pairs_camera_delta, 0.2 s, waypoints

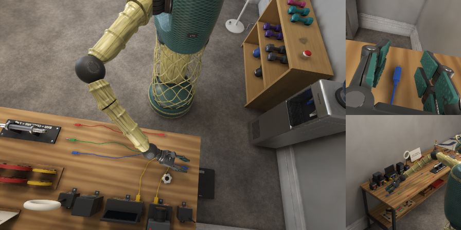R 65 296 950, 81 45 37, -30 87 -39, 51. Base. Camera 1055, 11 -37 -92

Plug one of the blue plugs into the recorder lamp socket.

position x=+3 y=+8 z=+11 rotation rx=+0.0 ry=+0.0 rz=+0.1 grip=-27 | base forward=+0 left=+0 turn_left=+0.0
